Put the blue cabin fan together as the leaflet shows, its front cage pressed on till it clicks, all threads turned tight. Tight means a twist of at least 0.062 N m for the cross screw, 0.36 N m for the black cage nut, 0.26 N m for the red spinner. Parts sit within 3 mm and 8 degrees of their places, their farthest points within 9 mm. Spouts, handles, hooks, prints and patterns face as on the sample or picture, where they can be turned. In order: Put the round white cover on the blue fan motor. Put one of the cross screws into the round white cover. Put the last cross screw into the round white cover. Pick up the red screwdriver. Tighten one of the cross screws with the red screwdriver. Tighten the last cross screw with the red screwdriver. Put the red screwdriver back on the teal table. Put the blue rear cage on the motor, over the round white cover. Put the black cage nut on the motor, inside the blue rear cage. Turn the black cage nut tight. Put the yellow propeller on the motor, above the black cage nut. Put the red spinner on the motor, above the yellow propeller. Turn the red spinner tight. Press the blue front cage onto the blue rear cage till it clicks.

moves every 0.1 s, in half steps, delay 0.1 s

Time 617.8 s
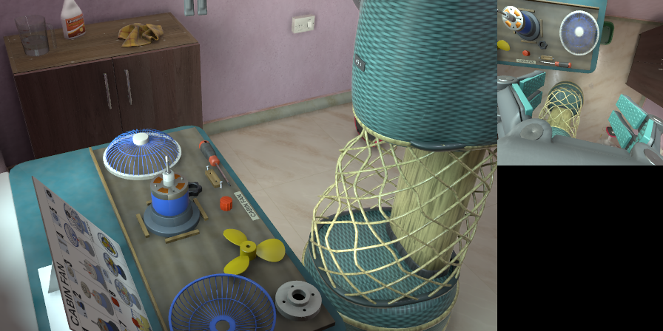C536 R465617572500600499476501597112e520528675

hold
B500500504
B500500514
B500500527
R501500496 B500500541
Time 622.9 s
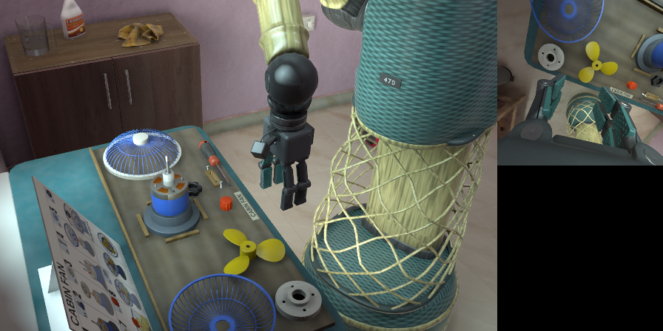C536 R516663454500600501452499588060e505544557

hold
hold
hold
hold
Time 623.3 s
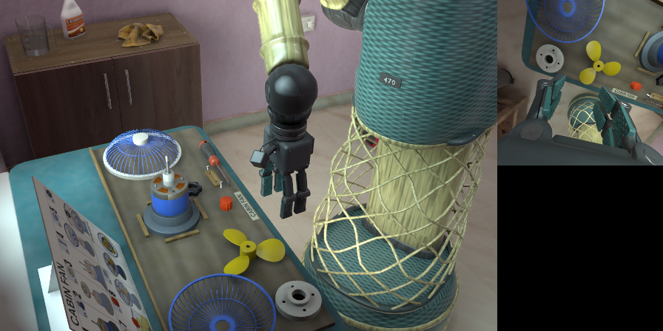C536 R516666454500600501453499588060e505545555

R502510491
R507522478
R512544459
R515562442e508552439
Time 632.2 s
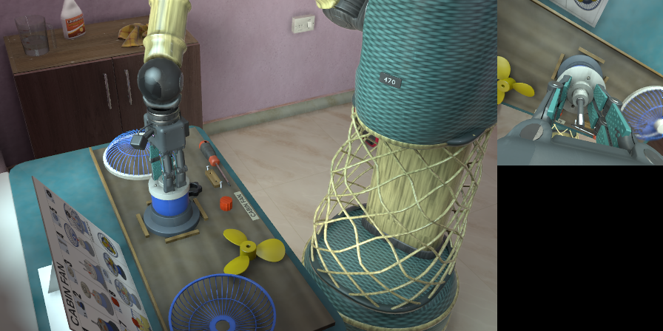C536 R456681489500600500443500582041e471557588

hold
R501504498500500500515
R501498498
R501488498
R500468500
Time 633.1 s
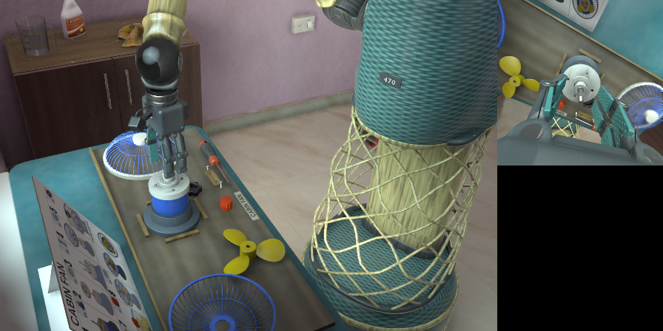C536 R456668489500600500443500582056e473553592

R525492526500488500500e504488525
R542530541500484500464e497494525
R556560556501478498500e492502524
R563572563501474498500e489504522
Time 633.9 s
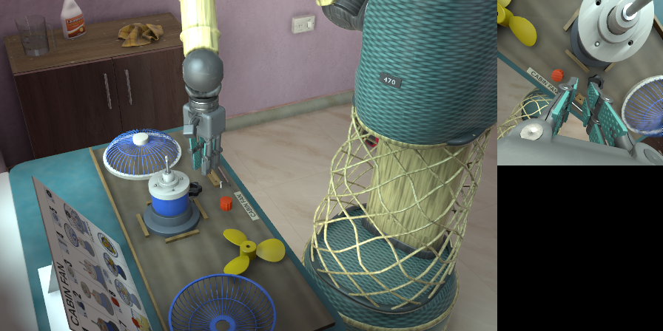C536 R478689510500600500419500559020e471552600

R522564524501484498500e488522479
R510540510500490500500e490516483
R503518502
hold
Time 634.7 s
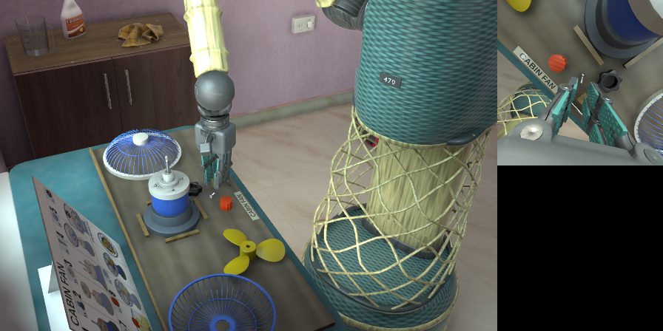C536 R481700513500600500415500552020e469556597

hold
hold
R495508489500496500497
R490516480500490500500
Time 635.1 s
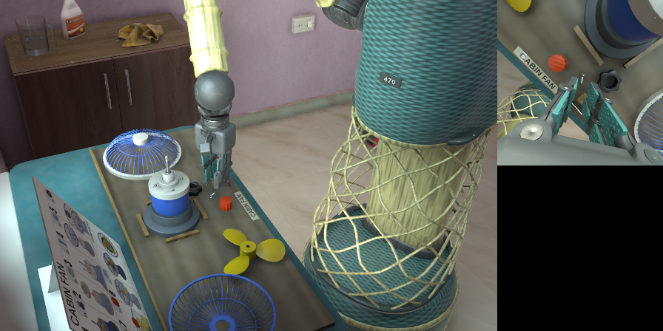C536 R481700513500600500415500552019e469556597

R490528480500488500500
R493534485500490500500
R499530492500494500500
R500522497
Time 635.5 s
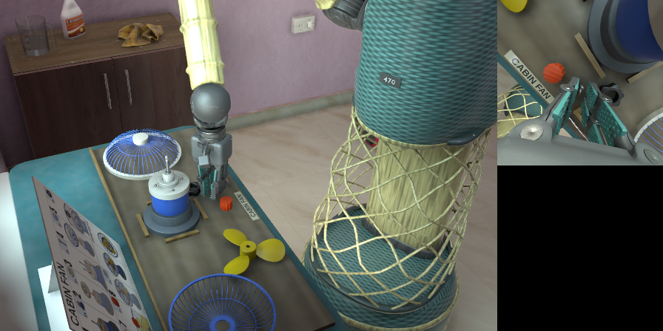C536 R479706509500600500411500545017e467561591

R500512500
hold
R500504500500500500483
hold
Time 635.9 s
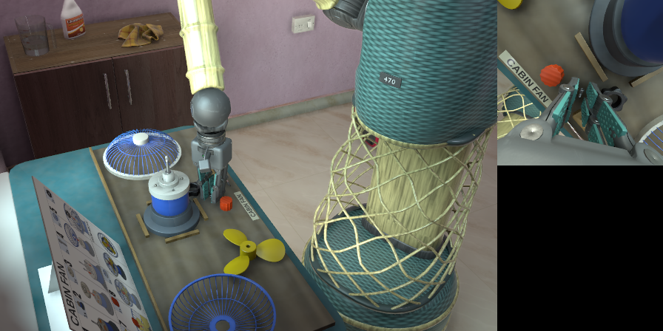C536 R479708509500600499411500545013e467562590

hold
hold
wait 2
R500490500500498500500e497500510
R501476498500490500500e497498520
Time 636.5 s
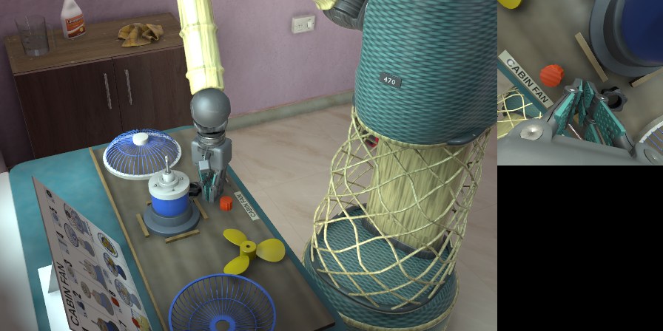C536 R479708509500600500411500545007e467562590

R508454493500466500500e495496531
R515440483500442500500e491498533
R530446465500426500500e492506511
R545462449500418500500e495516484
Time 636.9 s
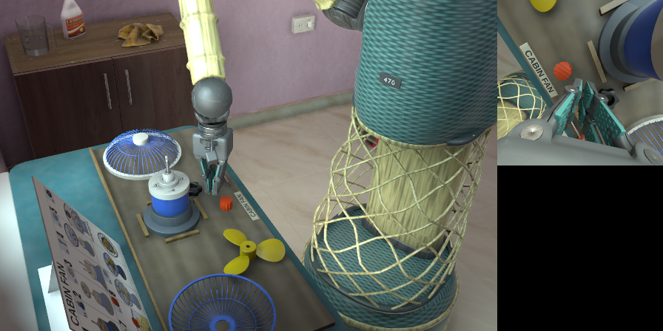C536 R481698507500600499401500516007e465562596

R556486434500412500500e496528455
R559508429500410500500e495538439
R550534442500414500500e492550437
R538552458500422500500e489554447
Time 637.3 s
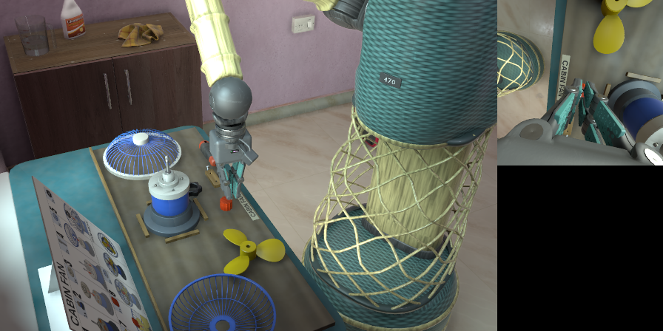C536 R492696493500600500412500452007e464569584

R522552477498438499500
R510542490498456499500
R503530500498476499500
R502520501
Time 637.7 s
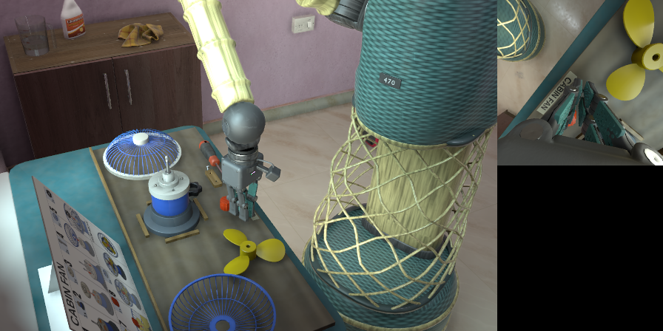C536 R496705489500600500437500423007e463576579

R500510500500498500500
hold
R500502500
hold
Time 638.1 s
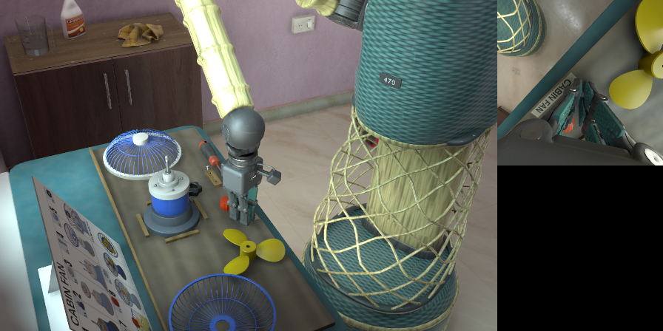C536 R496708489500600500440500420007e462577578

R500502500500500500511
hold
R500498500
R500488500500502500500
R500476500500508500500
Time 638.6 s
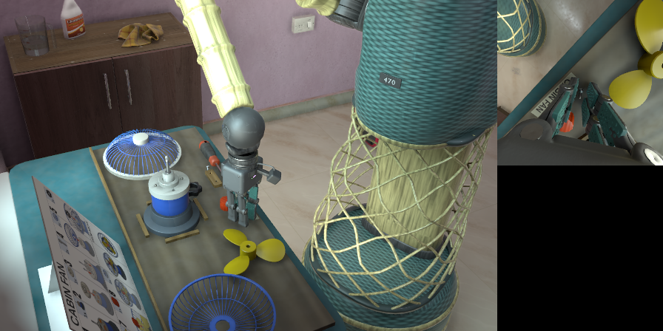C536 R496708489500600500440500420018e462577579

R500472500500534500500e508480506
R500478500502564501512e516472499
R501480498502588501500e524464491
R503478500500600500500
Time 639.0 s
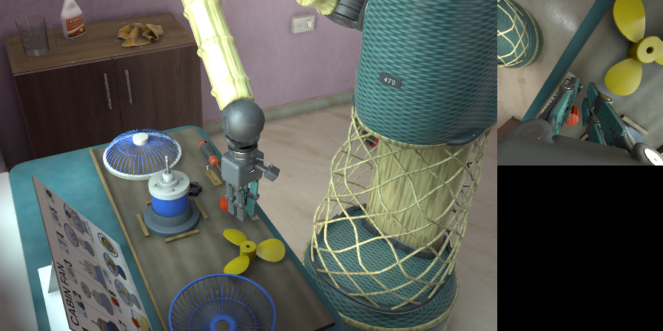C536 R496702489500600500417500444029e466571579

R503476500500606500500
R503476500500606500500e546446482
R504478495502606501500e547448480
R506480495500608500500e552448476
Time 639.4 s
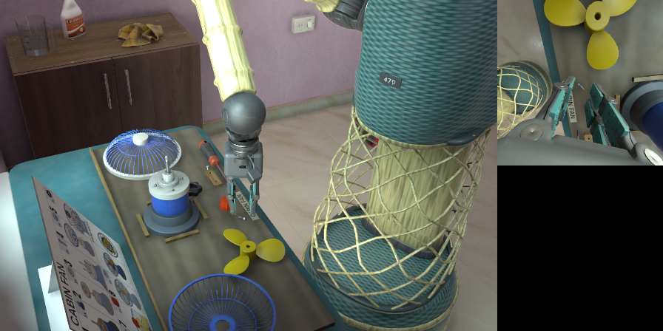C536 R497698489500600500400500508030e473562577

R510486493500608500500e562450466
R514496491502606501500e566456457
R515506489502606501500e569462449
R513512489499606502500e573466447
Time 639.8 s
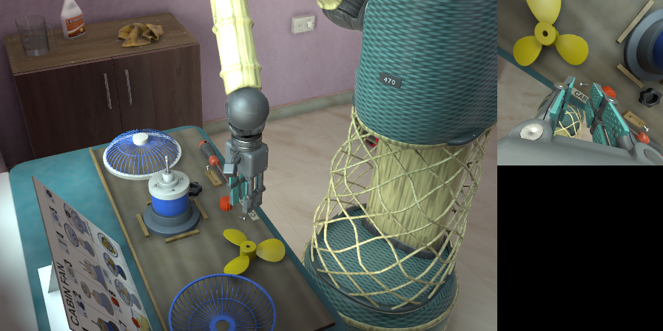C536 R499696487500600500444500583030e489550567

R512516491499608502500e576472444
R510516493500606500500e575480446
R510518493500600500500e571486448
R509516494500590500500e563490455
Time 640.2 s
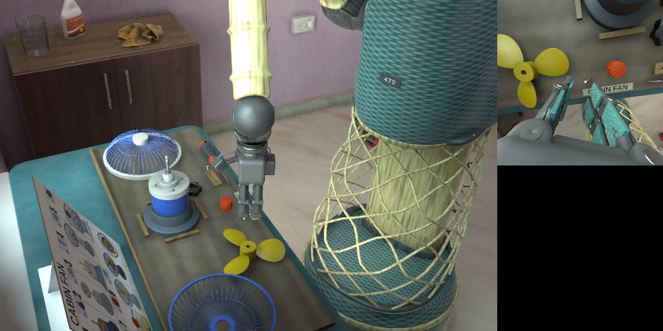C536 R501699485500600500511500599030e501545558

R505510496500566500500e546494467
R501506498500540500500e530496480
R501504498500520500500
hold
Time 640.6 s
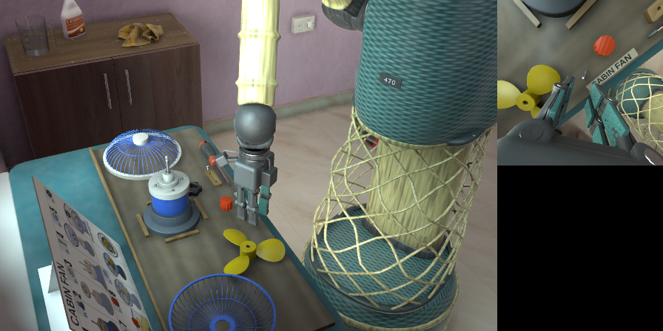C536 R502701484500600500559500580030e512544550

R502500501
hold
hold
hold
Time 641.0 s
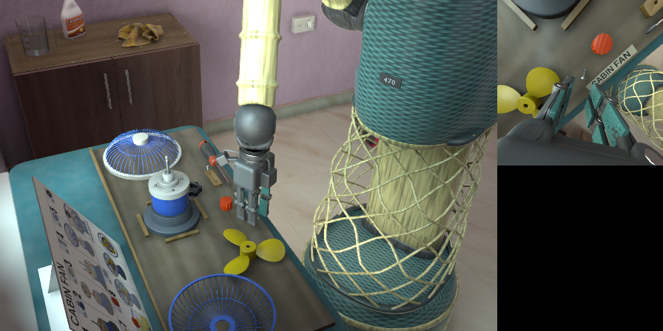C536 R502702484500600500560500580030e512544550

R502506501500492500500e490506500
R500514503500486500500e487510498
R500522503500488500500e489514492
R500522500500492500500e493516490
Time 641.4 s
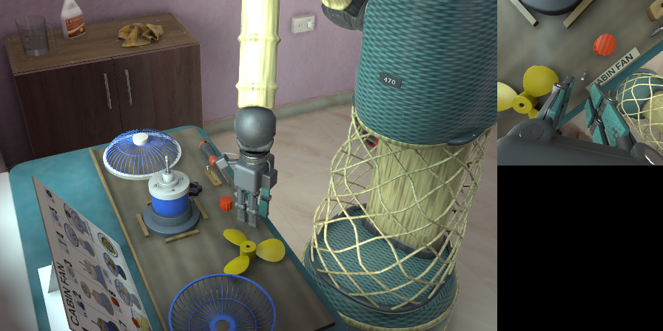C536 R503704485500600500555500584030e510546549

R500520500e495514489
R502516501e497510490
R502508501e499506494
R500502500e501502498
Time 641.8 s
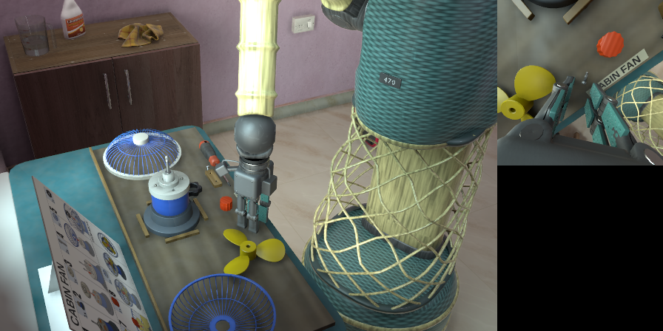C536 R503708485500600500553500585030e510548548

R500502500500500500470e501502498
Re501502498
hold
hold
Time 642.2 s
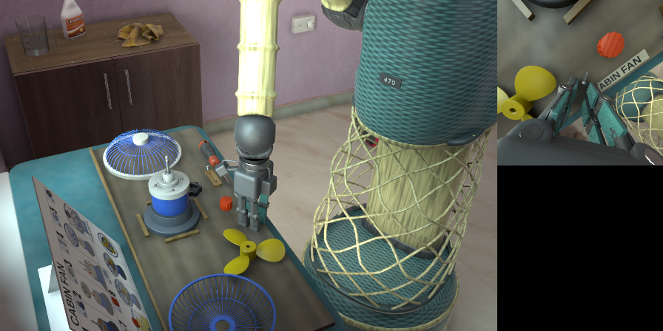C536 R502708485500600500553500585007e510548547

hold
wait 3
R500488500
R500474500
R497452500494504491500e465480551
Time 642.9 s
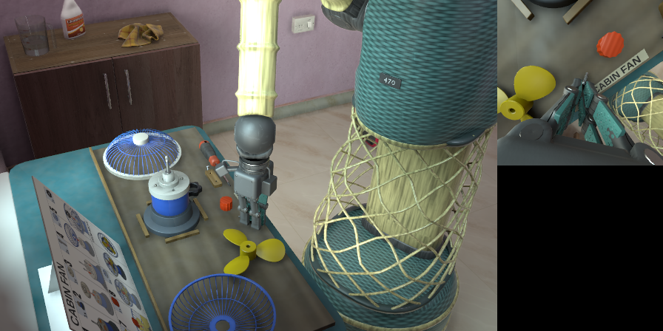C536 R502707485500600500553500585007e510547548

R493438502489510482500e429480587
R475426507480514473500e410482615
R463422510476516465500e408488629
R452422515473518463500e408500636
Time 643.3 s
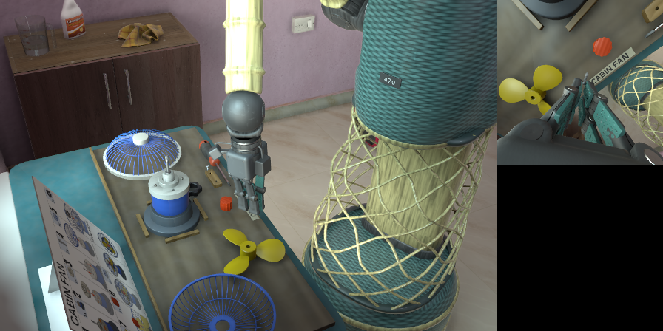C536 R500695485511599491558501581007e499543564

R444428516470520463500e412510637
R438432517469520465500e417522637
R434430516466520465500e422530636
R430430518463520466500e428540636
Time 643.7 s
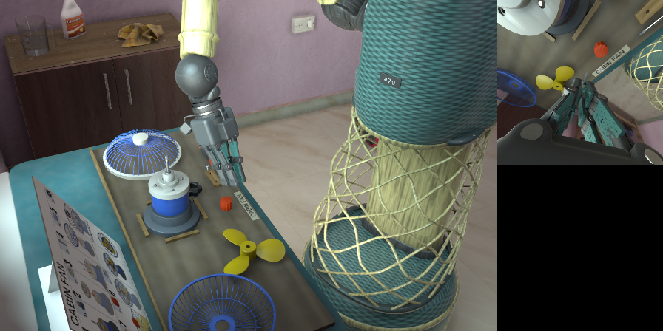C536 R487677489536587465570500571007e477545599

R423430520462520464500e433548635
R416434520459522465500e439560631
R412440522458522466500e442572623
R415460522457520471500e437596620
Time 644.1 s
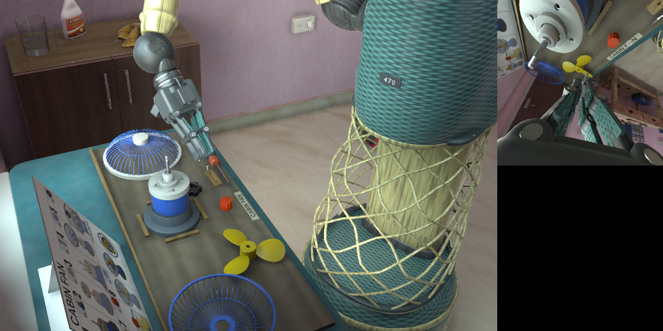C536 R472663493546565440579500561007e467553620

R419486520461520476500e434620610
R437520515464518478500
R457546511467516481500
R476558505470514483500
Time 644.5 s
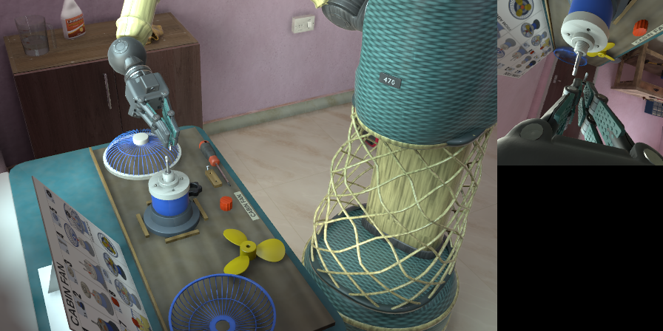C536 R455660497546536419587500550007e454576643

R489556502475512487500
R497546500483508493500
R502532501492504497500
R504518501
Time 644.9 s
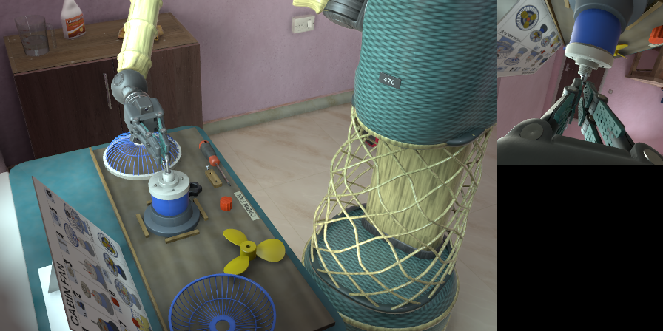C536 R451672498541516410591500542007e447603652

hold
hold
hold
hold
hold
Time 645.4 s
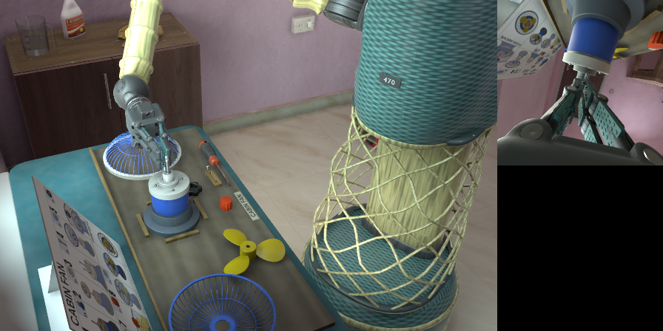C536 R452673498541516410591500541007e446603652

R501500498
R500502497
R500506497
R500510497
R501510498
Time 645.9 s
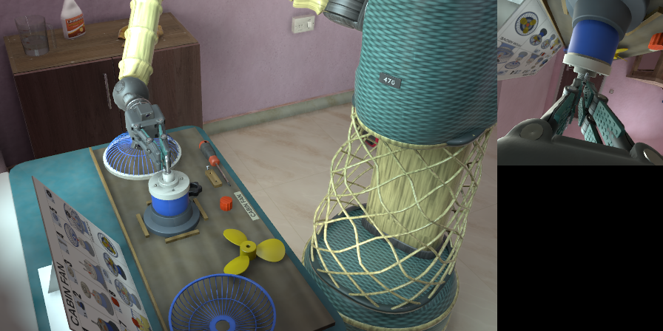C536 R451674498541516410591500542007e446604651

R500508500
R500506500
R498504499
R501502498
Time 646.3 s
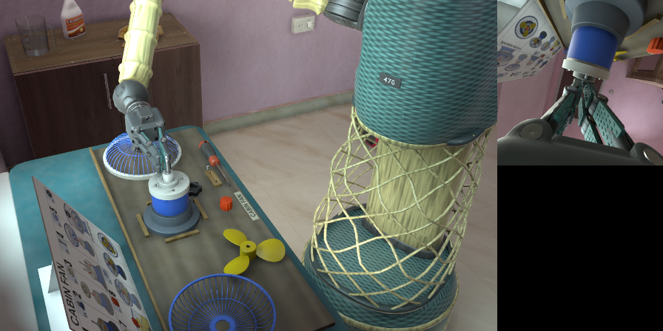C536 R451676498541515410591500542007e446605651

R504502498
hold
R502504501
R503506500
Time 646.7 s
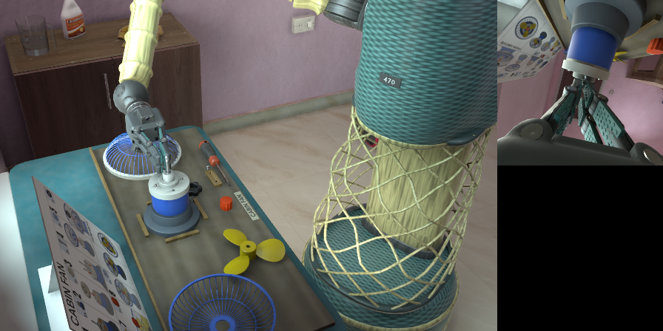C536 R451676498541516410591500541007e446605651

R501506498
R501504498
hold
R502502497
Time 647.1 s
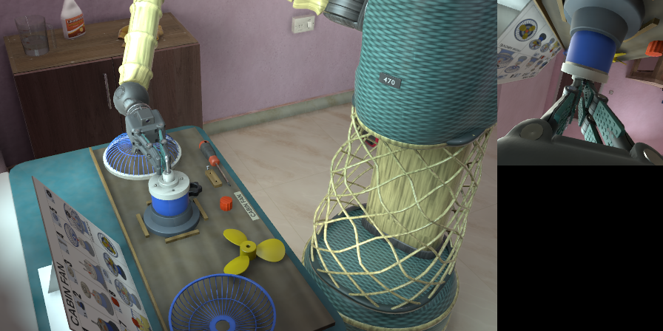C536 R451677498541516410591500542007e446605650

hold
hold
hold
R501498498499500502511
hold
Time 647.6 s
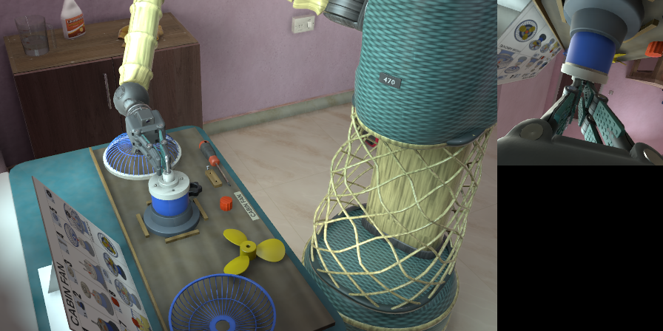C536 R451678498541516410591500542007e446605650

R501498498500500500500
hold
R501494498
R501482498
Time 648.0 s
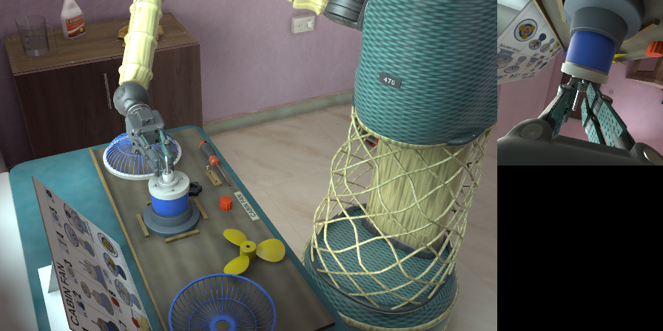C536 R451678498541516410591500542018e446605650

R505474504505492504500
R510474510516476509500
R519484521527458517500
R529500539534442528500
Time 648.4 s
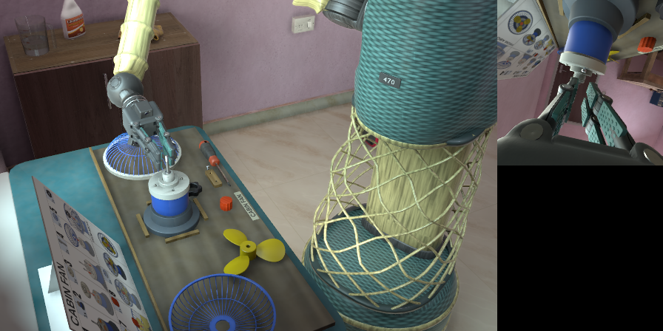C536 R452673499550524417586501552018e447597647

R535516553538430536503
R537524562540424544500
R537530562534420552500
R535532560526420556500
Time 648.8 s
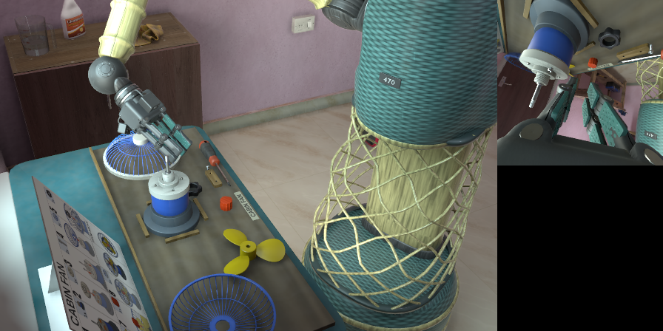C536 R460677511570558459550502587021e455572625

R533534559517420557500e564418403
R530538557511418560500e569422419
R528542553501418560500
R525548548492420558500
